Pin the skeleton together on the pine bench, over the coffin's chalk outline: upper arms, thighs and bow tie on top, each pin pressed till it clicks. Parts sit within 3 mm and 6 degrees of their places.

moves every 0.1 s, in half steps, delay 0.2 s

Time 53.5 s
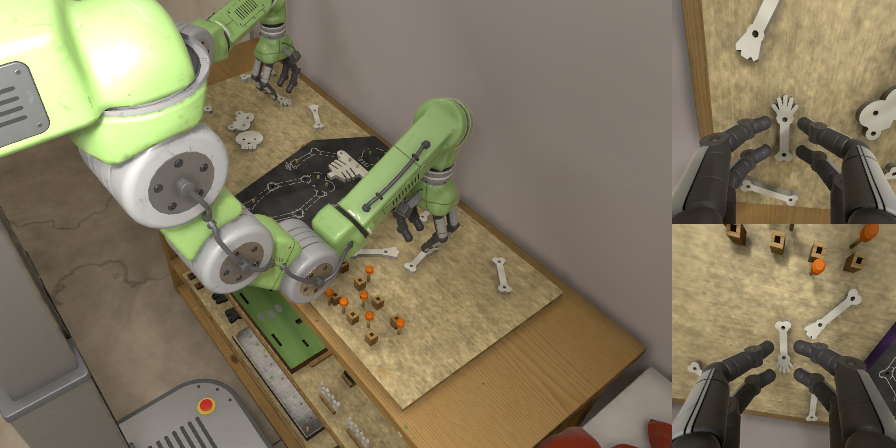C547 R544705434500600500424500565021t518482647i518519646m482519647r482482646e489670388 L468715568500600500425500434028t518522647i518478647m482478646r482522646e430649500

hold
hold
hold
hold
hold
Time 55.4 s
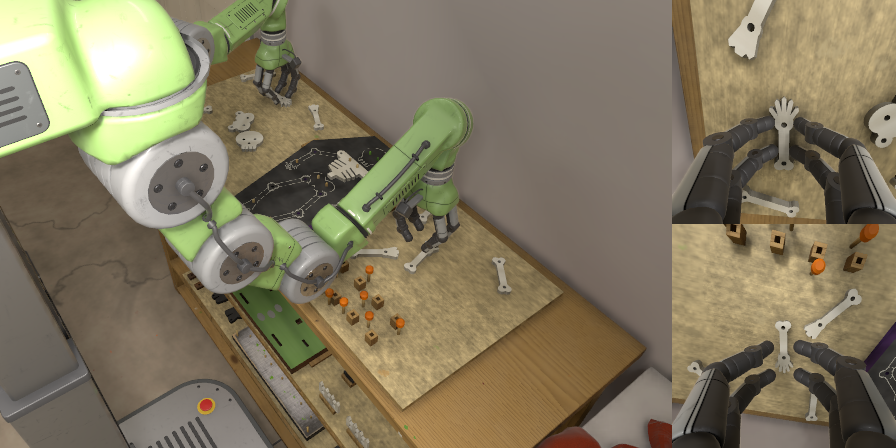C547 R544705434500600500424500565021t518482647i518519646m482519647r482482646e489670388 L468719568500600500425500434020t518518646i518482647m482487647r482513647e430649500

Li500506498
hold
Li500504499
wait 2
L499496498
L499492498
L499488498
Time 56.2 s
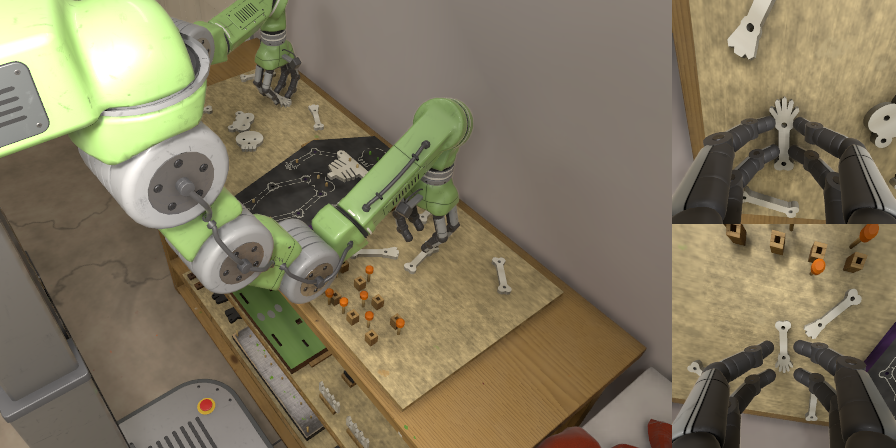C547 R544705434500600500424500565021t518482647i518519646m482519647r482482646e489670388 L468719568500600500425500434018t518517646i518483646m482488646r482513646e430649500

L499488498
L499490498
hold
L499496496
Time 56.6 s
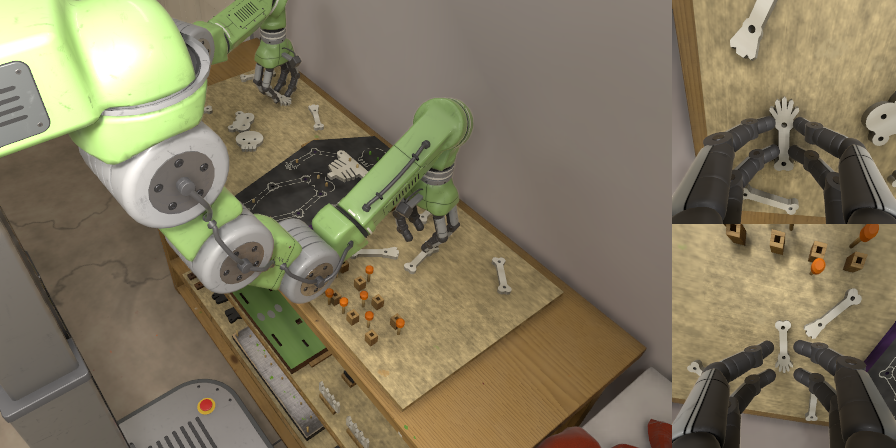C547 R544705434500600500424500565021t518482647i518519646m482519647r482482646e489670388 L468718568500600500425500434018t518517646i518483646m482488646r482513646e430649500

hold
R499500498t500498500i500502501m500502500r500497501 L499496496500502502500
R502510499t500496499i500503500m500503499r500496500 L500490492500506500500
R503520503i500503500m500503500 L503482480500512500500
R507532504t500498500r500498500 L512476453500528500500
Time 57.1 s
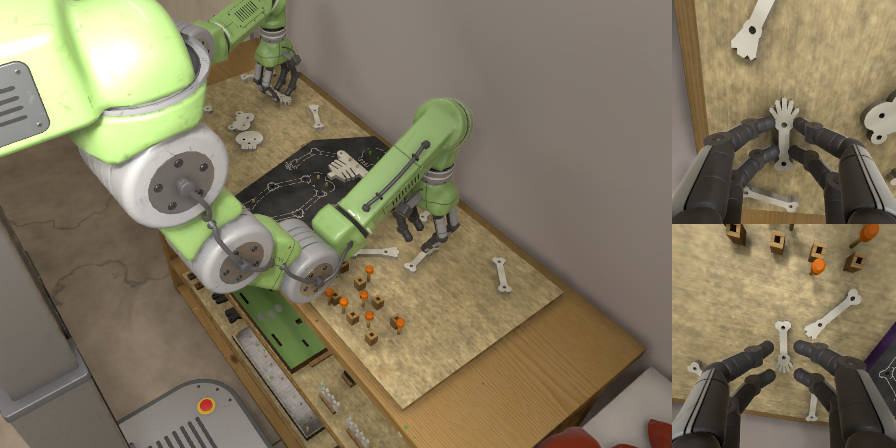C547 R544705434500600500424500565023t518481647i518519647m482520647r482481647e489670388 L468717568500600500424499435018t518517646i518483646m482488646r482513646e430649500

R507540506 L519474424502548500500
R505534503 L527478393502570500500
R502524500 L532482374500582502500
R500514498 L536486367498588501500
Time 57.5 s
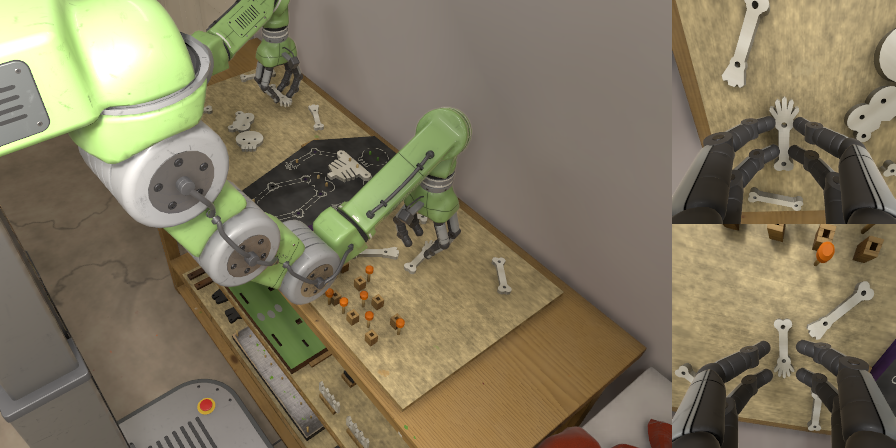C547 R546713436500600500424500565028t518478647i518522646m482522647r482478647e489671388 L472713554500600501407501462018t518517646i518483646m482488646r482513646e429659489

R499506496 L536486367498588501500
L535488369498588501500
L535490371498588501500
L533494378500584502500
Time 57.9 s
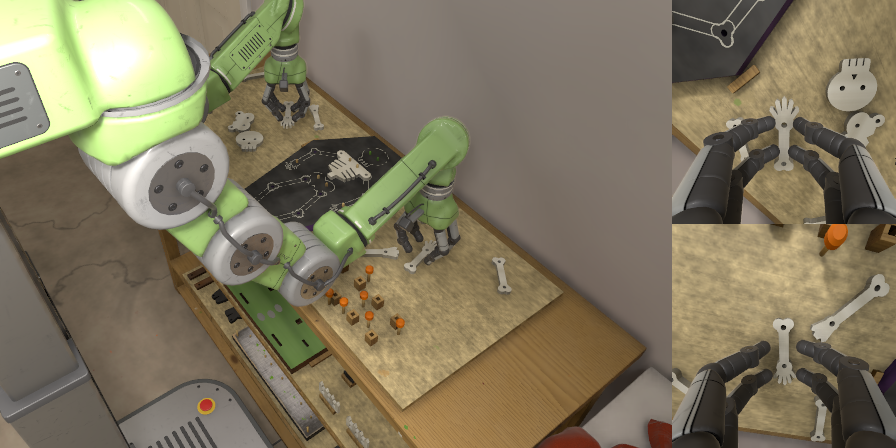C547 R546715436500600500424500565028t518478647i518522646m482522647r482478647e488671388 L479710527500600501403500524018t518517646i518483646m482488646r482513646e428668473

L529498392500574502500
L520506421498554501500
L512510452498532500500
L505510479498514500500
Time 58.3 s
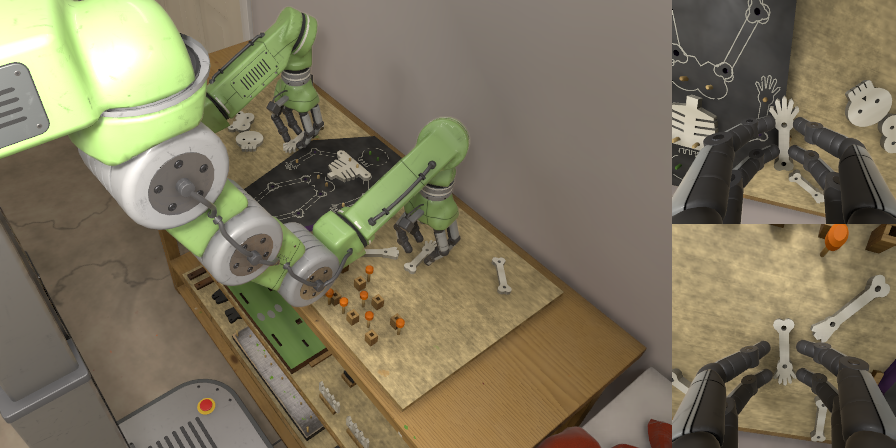C547 R546715436500600500424500565028t518478647i518522646m482522647r482478647e488671388 L485709507500600501425499566018t518517646i518483646m482488646r482513646e426670462

L500506494
L498502500
L498500500
hold
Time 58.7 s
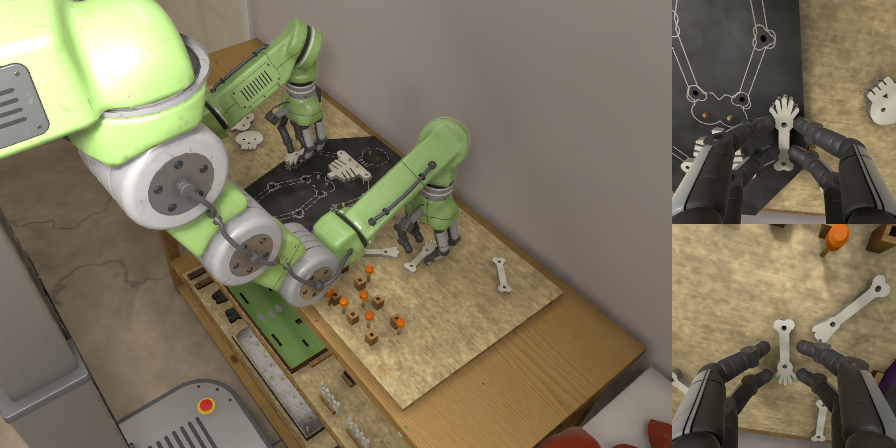C547 R546715436500600500424500565028t518478647i518522646m482522647r482478647e488671388 L486711503500600500431500573018t518517646i518483646m482488646r482513646e426671460

hold
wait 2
L498500501
hold
L498500501
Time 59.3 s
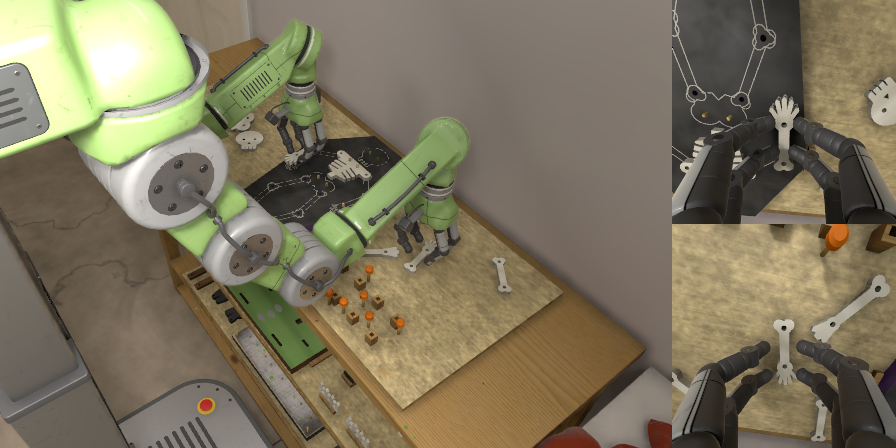C547 R546715436500600500424500565028t518478647i518522646m482522647r482478647e488671388 L486711503500600500431500573018t518517646i518483646m482488646r482513646e426671461

hold
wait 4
R498504500 L499500498
R498510500 L499500498500502500500
R498516500 L499502498
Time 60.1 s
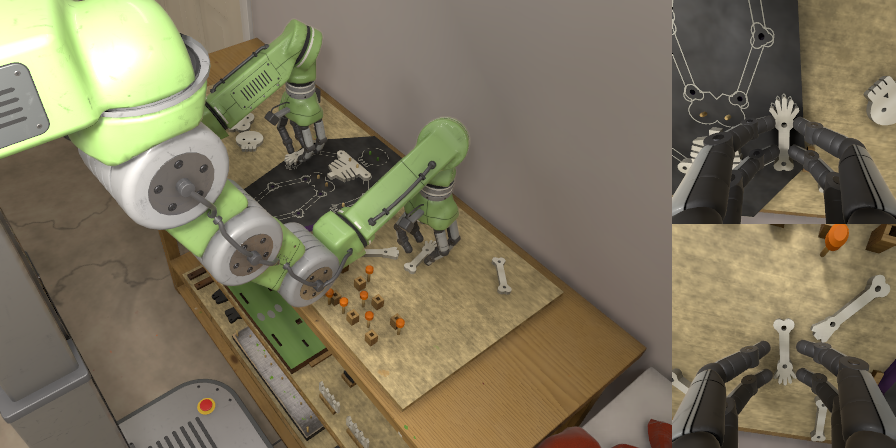C547 R546715436500600500424500565028t518478647i518522646m482522647r482478647e488671388 L486711504500600500431500573018t518517646i518483646m482488646r482513646e426671461

R498518500t500503500i500497500m500497500r500503500 L499504496
R498514500t500505500i500495500m500495500r500505500 L499510496
R498506500t500505500m500494500r500505500 L499512498
Rt500505500i500495500m500495500r500505500 L498510500
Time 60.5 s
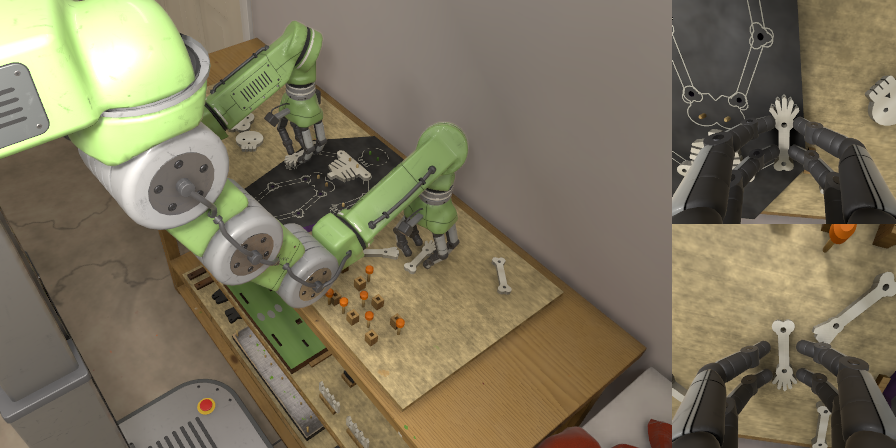C547 R546719436500600500424500565023t518481647i518520647m482520647r482480647e488672388 L486713503500600500432500573018t518517646i518483646m482488646r482513646e425671460

R499502498t500505500i500495500m500494500r500505500 Li500503499m500502499r500497499
Rt500505500i500495500m500499500r500501500 Lt500499500i500501500m500501500r500499500
Rt500505500i500495500 Lt500501500i500499500m500499500r500501500
Rt500502499i500498499m500495498r500505498 Lt500502500i500499500m500499500r500501500
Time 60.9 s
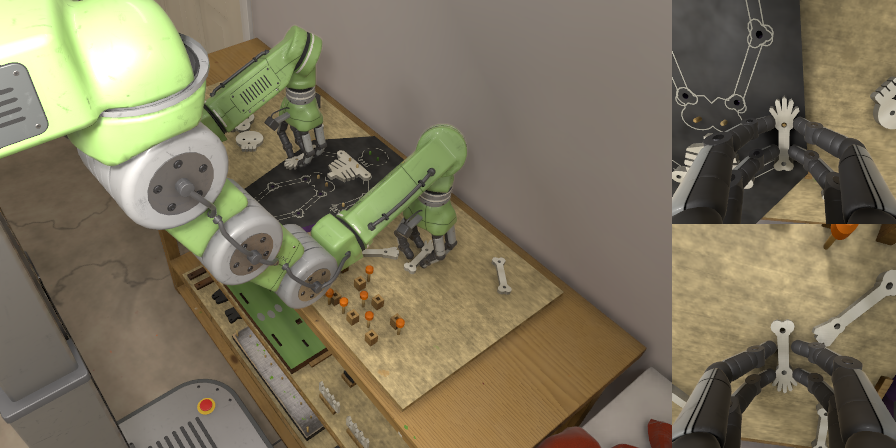C547 R546719436500600500424500565011t518487647i518514647m482517647r482482647e488672388 L486714503500600500432500573019t518517646i518482646m482487646r482513646e425672460

Rt500503499i500496498m500492498r500508498 Lt500502500i500498500m500498500r500502500
Lt500503500i500497500m500497500r500503500
Rt500502499r500507498 Lt500501500i500498500m500495500r500505500
Lt500501500m500494500r500505500
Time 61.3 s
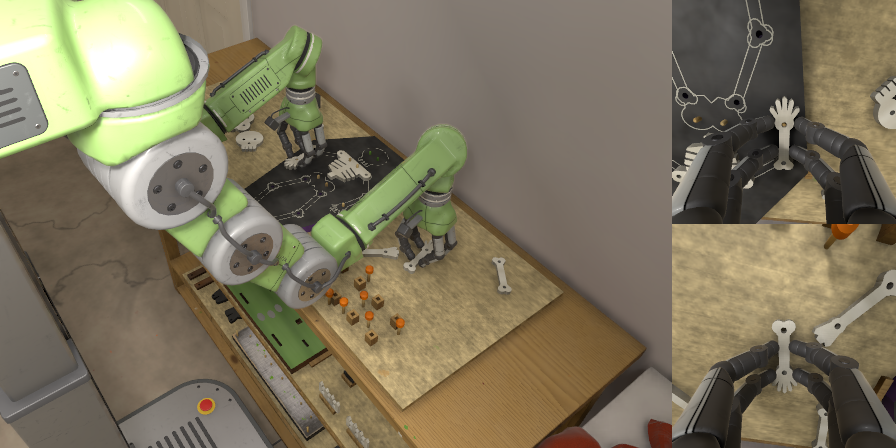C547 R546719436500600500424500565009t518488647i518513646m482517647r482483647e488672388 L486714503500600500432500573024t518520646i518480646m482485646r482515646e425672460

hold
hold
Lr500501500
hold
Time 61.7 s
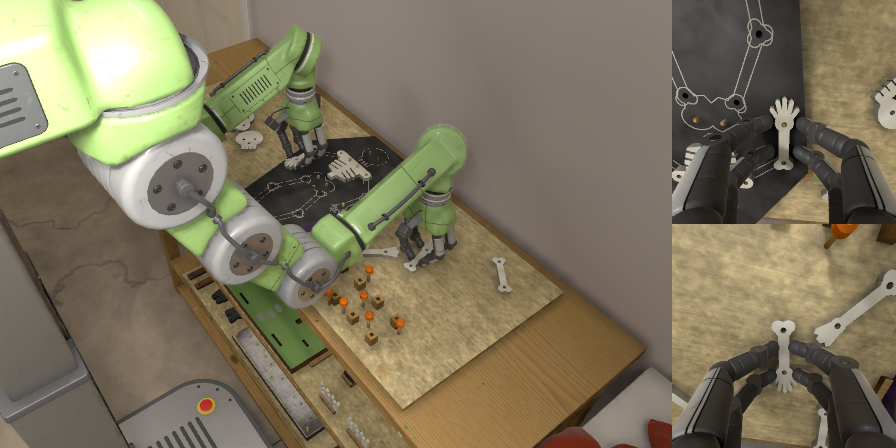C547 R546719436500600500424500565009t518488647i518513646m482517647r482483647e488672388 L486714503500600500432500573025t518521646i518479646m482480646r482520646e425672460

hold
R499494498 L498490500
R496484499500494500500 L494480500500502500500
R488472507500476500500 L478474513500504500500
R477466517500456500500 L458474527500508500500t500498500i500502500m500502500r500498500
R466472527500432500500 L430484546500514500500i500503499m500503499r500497499
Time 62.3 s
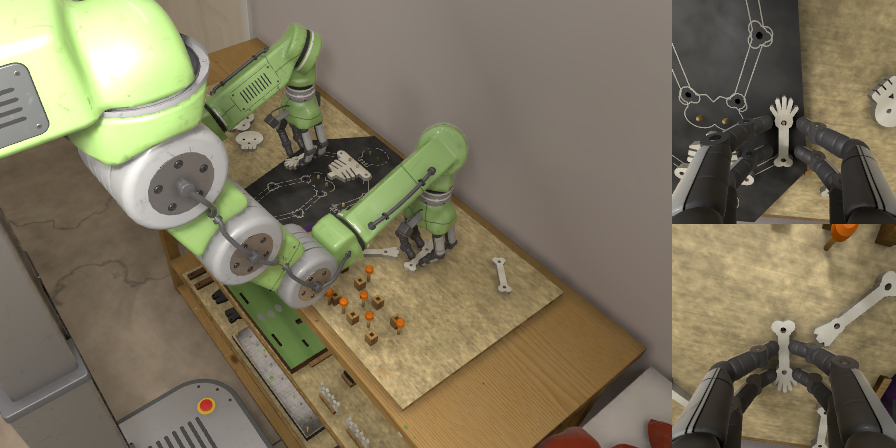C547 R545716437500600500419500559009t518488647i518513646m482517647r482483647e488672388 L484711504500600500433500574025t518521646i518479646m482479646r482520646e425671461

R460480535500412500500t500502499i500497499m500495498r500504499 L410494562500518500500t500497499i500505499m500505499r500495499
R455486540500400500500t500502499 L400500570500518500500t501500500i500501500m500500501r500500501
R463490534500416500500t500501501i500500502m500500502r500501502 L417502557500516500500t500497499i500503499m500503499r500497499
R482494516500456500500t500501500i500499500m500499500r500501500 L457502530t500501501i500499501m500499501r500501501
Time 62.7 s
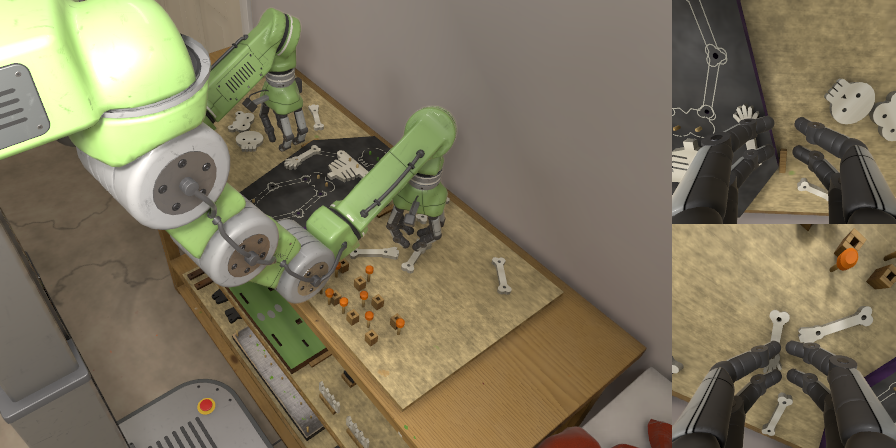C547 R539712443500600500401500514003t518490645i518509645m482509645r482490645e486671391 L470709514501600500441500580020t518518646i518483646m482483646r482517646e418671462

R496498501t500498501i500502501m500502501r500498501 Lt500498499i500504499m500504499r500496499
R501500496t500501500i500499500m500499500r500501500 L501498496t500501501i500499501m500499501r500501501
Rt500502499i500496499m500496499r500504499 Lt500497499i500504499m500504499r500496499
Rt500499500i500501500m500501500r500499500 Lt500501501i500498501m500498501r500502501
